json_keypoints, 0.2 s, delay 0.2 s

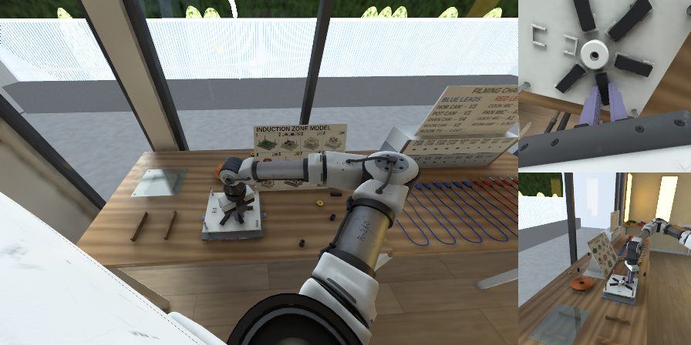R 538 261 73, -1 0 -100, 86 -52 0, 14. Base. Camera 245 36 629, 66 32 -68, 44 -90 0
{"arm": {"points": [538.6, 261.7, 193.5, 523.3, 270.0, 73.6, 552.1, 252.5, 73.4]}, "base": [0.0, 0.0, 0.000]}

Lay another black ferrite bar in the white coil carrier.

{"arm": {"points": [538.8, 261.4, 186.5, 529.4, 266.2, 66.5, 546.5, 255.8, 66.4]}}
